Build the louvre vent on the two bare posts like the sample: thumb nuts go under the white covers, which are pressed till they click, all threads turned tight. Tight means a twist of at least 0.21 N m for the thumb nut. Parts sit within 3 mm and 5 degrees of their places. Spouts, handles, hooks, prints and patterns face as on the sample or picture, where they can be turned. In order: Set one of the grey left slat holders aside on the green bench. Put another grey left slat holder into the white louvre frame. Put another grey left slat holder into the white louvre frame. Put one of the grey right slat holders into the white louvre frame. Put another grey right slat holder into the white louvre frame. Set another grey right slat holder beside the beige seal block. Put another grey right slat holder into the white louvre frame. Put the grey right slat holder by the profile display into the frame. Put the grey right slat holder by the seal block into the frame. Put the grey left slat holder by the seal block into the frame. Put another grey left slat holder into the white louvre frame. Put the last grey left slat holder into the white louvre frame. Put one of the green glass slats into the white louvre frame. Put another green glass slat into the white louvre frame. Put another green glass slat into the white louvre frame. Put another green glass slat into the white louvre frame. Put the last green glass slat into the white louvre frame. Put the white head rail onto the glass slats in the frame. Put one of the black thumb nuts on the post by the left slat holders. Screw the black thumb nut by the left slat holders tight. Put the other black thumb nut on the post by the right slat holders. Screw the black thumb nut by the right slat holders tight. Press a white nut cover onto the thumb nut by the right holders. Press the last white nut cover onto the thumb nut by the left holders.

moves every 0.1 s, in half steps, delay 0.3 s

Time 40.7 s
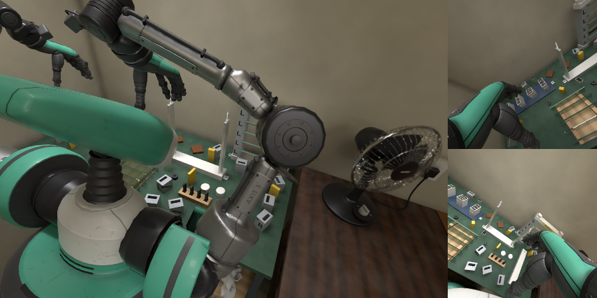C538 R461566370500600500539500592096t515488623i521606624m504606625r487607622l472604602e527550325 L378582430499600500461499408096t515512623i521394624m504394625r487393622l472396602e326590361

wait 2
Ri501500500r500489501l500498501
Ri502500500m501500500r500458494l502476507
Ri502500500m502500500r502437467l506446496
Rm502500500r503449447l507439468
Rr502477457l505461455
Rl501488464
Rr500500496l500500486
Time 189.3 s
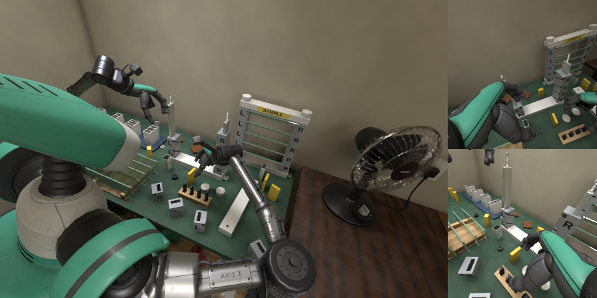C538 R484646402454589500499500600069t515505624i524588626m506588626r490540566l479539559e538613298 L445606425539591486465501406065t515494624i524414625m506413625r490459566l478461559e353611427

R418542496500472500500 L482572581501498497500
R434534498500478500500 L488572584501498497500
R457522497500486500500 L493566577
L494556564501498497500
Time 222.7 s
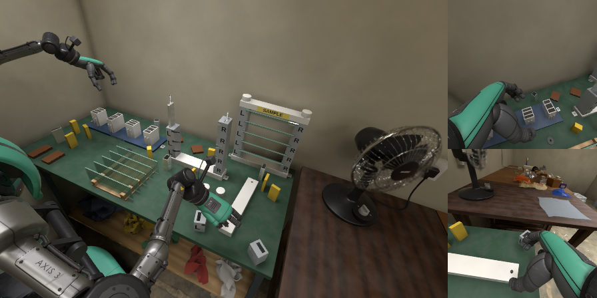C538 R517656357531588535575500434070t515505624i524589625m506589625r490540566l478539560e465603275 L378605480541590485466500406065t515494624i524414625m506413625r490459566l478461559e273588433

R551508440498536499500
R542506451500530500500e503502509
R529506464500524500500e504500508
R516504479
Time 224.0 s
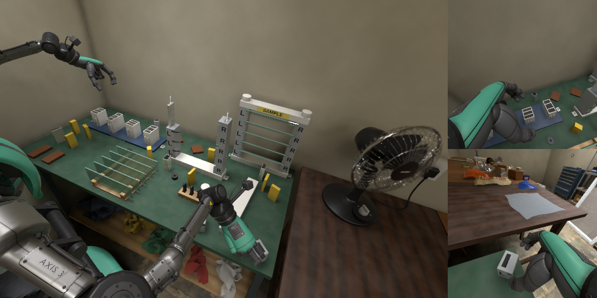C538 R537664337542588520542500409068t515506624i524588625m506589625r490540566l478539559e465607278 L378605480541590485466500406065t515494624i524414625m506413625r490459566l478461559e273588433

R510522507
hold
R500500500
hold
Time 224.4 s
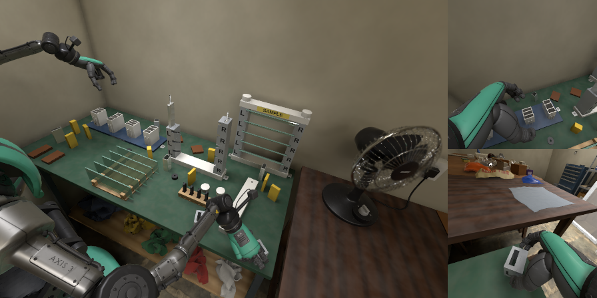C538 R542674338542588521543501409065t515508624i524587625m506587625r490540566l479539560e465612283 L378605480541590485466500406065t515494624i524414625m506413625r490459566l478461559e273588433

Rt500503500i500497500m500497500
Rt500505500i500495500m500495500
Ri500495500m500495500
Rt500505500i500495500m500495500
Rt500504500i500495500m500495500
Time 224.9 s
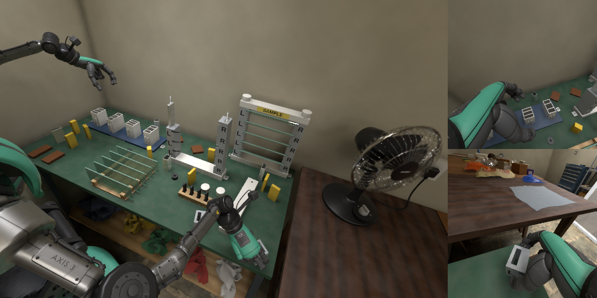C538 R542675339542588521543501410064t515507624i524586625m506586625r490540567l479539560e465613284 L378605480541590485466500406065t515494624i524414625m506413625r490459566l478461559e273588433

Rt500504500i500495500m500495500
Rt500504500i500495500m500495500
Rt500499500i500495500m500499500
Rt500508499i500497499m500497499r500500499l500500499
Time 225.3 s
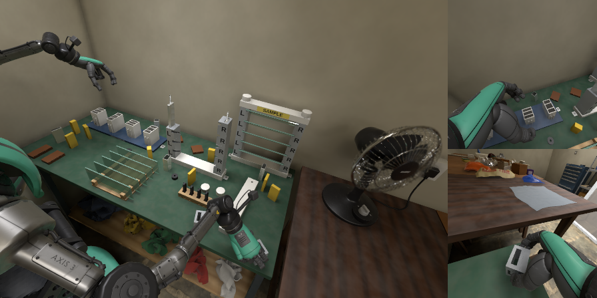C538 R542675339542588521543501410052t515513624i524579625m506580625r490540567l479539560e465613283 L378605480541590485466500406065t515494624i524414625m506413625r490459566l478461559e273588433

Rt501524496i499491498m500490497r500500497l500500497
Rt503538490i498484497m500483495l501500497
Rt504539488i498481496m499481494r500500497
R500494500t504540487i498479495m499479493r500500497l501501497
R500466500
R500436500i498478495r500500497
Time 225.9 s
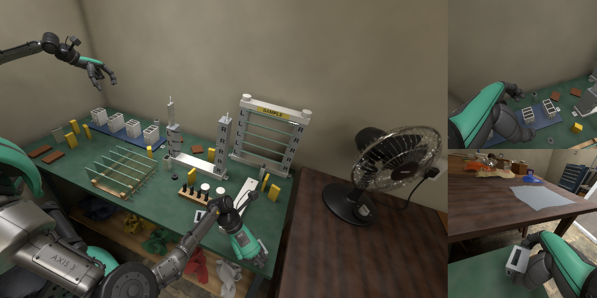C538 R542675339542588521543501410046t515516624i524577625m506577625r490540564l479539557e465613283 L378605480541590485466500406065t515494624i524414625m506413625r490459566l478461559e273588433

R498416503500498500500r500500497l500500498
R494408508500496500500
R486410522500488500500r500501497l500500498e510462485
R477416538499478502500e509464487
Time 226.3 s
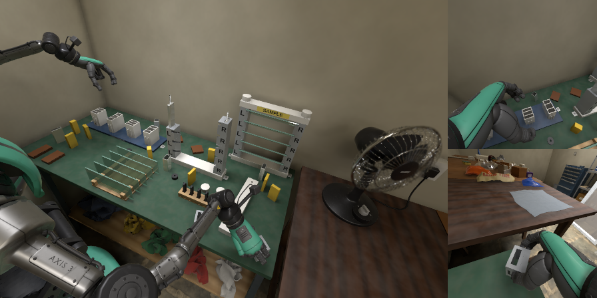C538 R542667339542588521543501410046t515516624i523577625m506577625r490540561l479540555e465611282 L378605480541590485466500406065t515494624i524414625m506413625r490459566l478461559e273588433

R469432551499470502500
R461448558500464500500t503539487r500501499l500501499
R460458560500462500500
R460462560500462500500
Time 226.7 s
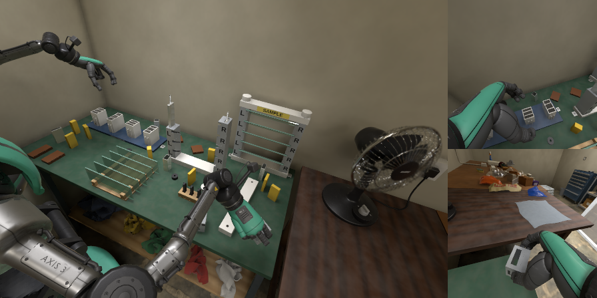C538 R538648345539589525553501415046t515516624i523577625m506577625r490541557l479540552e467603279 L378605480541590485466500406065t515494624i524414625m506413625r490459566l478461559e273588433

R461464563500462500500r499501499l500501499
R460464565500462500500
R460462565502462501500
R461462563502462501500
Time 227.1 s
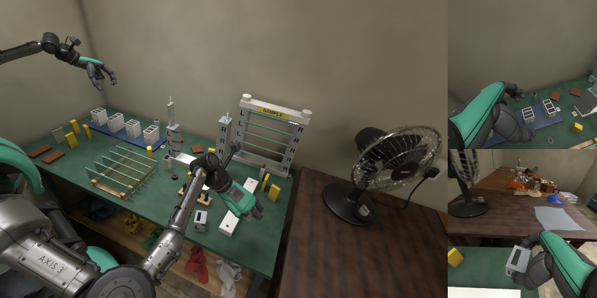C538 R529639358531589535574500433046t515516624i523577625m506577625r490542557l478541552e468601278 L378605480541590485466500406065t515494624i524414625m506413625r490459566l478461559e273588433

R461462563500462500500
R461464563500464500500e507498519
R461464563500464500500
R461462563502462501500
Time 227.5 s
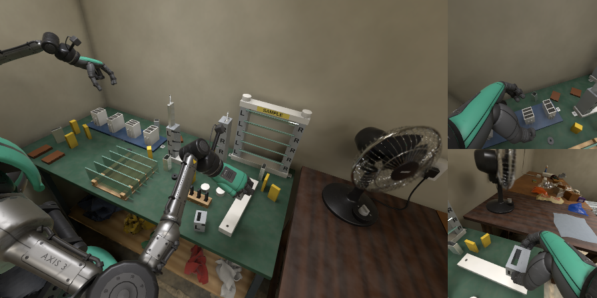C538 R521631372520589542590500456046t515516624i523577625m506577625r490542556l478542551e468601280 L378605480541590485466500406065t515494624i524414625m506413625r490459566l478461559e273588433

R461464563502462501500
R463462564500462500500
R461462563500462500500
R461462563502462501500
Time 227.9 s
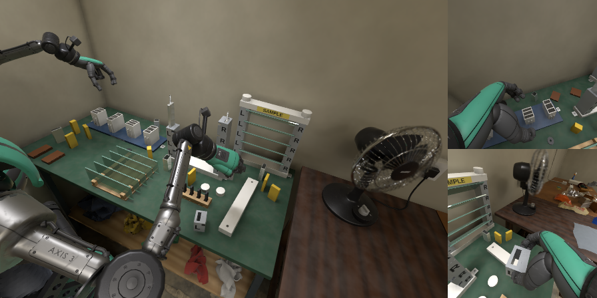C538 R512624386507589546599501483046t515516624i523577625m506577625r489542556l478542551e470601285 L378605480541590485466500406065t515494624i524414625m506413625r490459566l478461559e273587433

R463464564502464501500
R461464566501464498500
R460462565501462498500
R460462565502462501500e505492551
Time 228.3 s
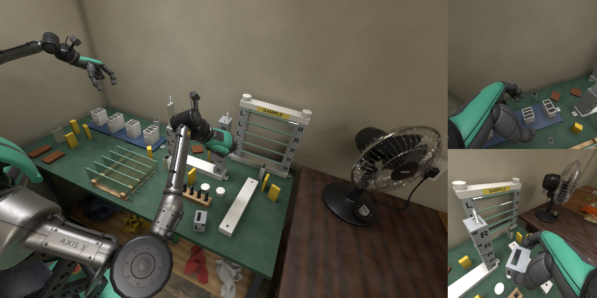C538 R503616400494589546599501511046t515516624i523577625m506577625r489542556l478542551e471603293 L378605480541590485466500406065t515494624i524414625m506413625r490459566l478461559e273587433

R463462564502464501500e504488555
R463462564500464500500
R460462565500462500500
R459462566502462501500
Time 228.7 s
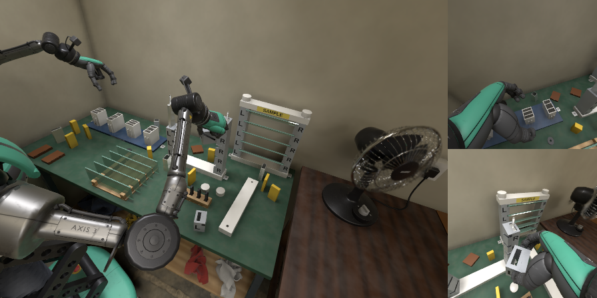C538 R494608414482589543593501538046t515516624i523577625m506577625r489542556l478542551e472603304 L378605480541590485466500406065t515494624i524414625m506413625r490459566l478461559e273587433

R461464566502464501500
R461464566501464498500
R461462566501464498500
R460462565502464501500
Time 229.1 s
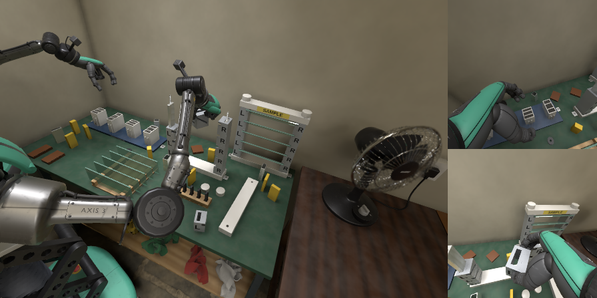C538 R485600427470589536578501562046t515516624i523577625m506577625r489542556l478542551e472600318 L378605480541590485466500406065t515494624i524414625m506413625r490459566l478461559e273587433

R460462565502462501500
R463464564500464500500
R466468555501470498500
R475476541501478498500
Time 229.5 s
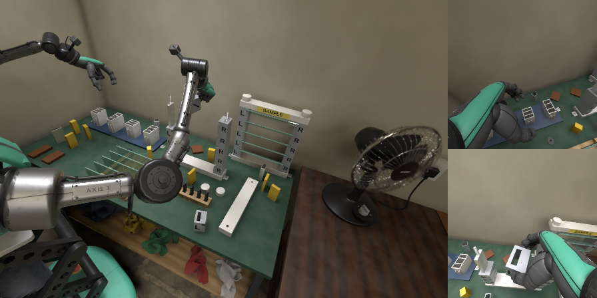C538 R476592441462588527558501581046t515516624i523577625m506577625r489542556l478542551e469594334 L378605480541590485466500406065t515494624i524414625m506413625r490459566l478461559e273587433

R488486521502488501500
R497494505
hold
R501500498501502498500
